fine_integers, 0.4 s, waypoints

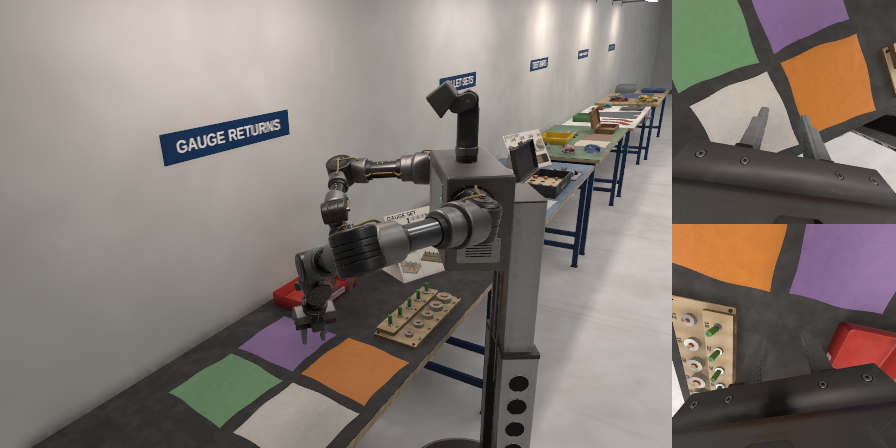R 439 -146 172, 0 0 -100, 99 -14 0, 48. L 504 230 213, 12 -32 -94, -94 -35 0, 42. Base. Camera 336 1414 985, 7 -94 -34, -100 -5 -5
43880,-14561,17162,-23679,-20637,21,4770,50369,23034,21264,23900,-16652,4157,4224,0,0,0

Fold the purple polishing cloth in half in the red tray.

43920,-14517,17209,-23685,-20643,23,4770,50338,23170,21243,23841,-16671,4285,4224,1677,-118,-1481
